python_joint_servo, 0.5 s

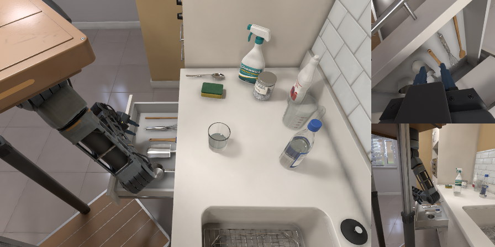R joints -106 -35 29 124 -15 -99 -30, 543 126 145, 48 -18 -86, 84 38 39, 37. Torso joints 430. Camera 302 -538 1051, 40 45 -80, 72 -69 -3
arm.servo_j([-1.857, -0.610, 0.498, 2.169, -0.256, -1.729, -0.531])
arm.gripper.move(0.037)
torso.move(0.430)

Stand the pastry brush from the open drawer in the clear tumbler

arm.servo_j([-2.058, -0.637, 0.791, 1.929, -0.054, -1.722, -1.020])
